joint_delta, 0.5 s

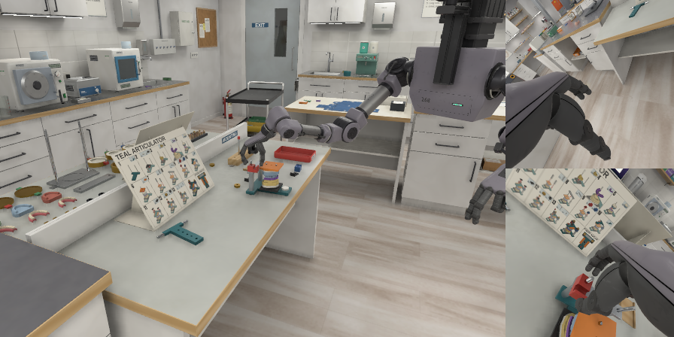R joints 44 9 60 -22 -81 49, 659 -436 150, -2 -1 -100, 57 -82 0, 53, tips 15 13 124, 24 81 125, 5 81 126, -11 40 66, -27 37 59. L joints 7 40 129 40 -89 16, 470 360 214, 0 0 -100, -98 17 0, 96, tips 15 10 124, 26 -103 125, 5 -104 125, -11 -40 66, -27 -37 59. Torso joints 733. Base. Camera 1418 651 650, -53 -76 -37, -82 57 0

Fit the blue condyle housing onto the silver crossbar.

R532504543505432465501t500500500i500500500m500500500r500500500l500500500 L500501500500500500500t500500500i500500500m500500500r500500500l500500500 B500500500
